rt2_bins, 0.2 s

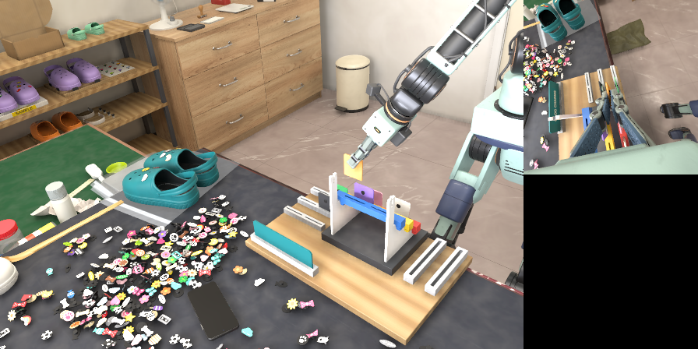R 471 -218 193, 2 -56 -83, -100 -3 -1, 4. Base. Camera 1229 339 771, -53 -65 -54, -72 68 -11

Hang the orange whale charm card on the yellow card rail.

0 130 163 135 128 128 128 255 128 128 128
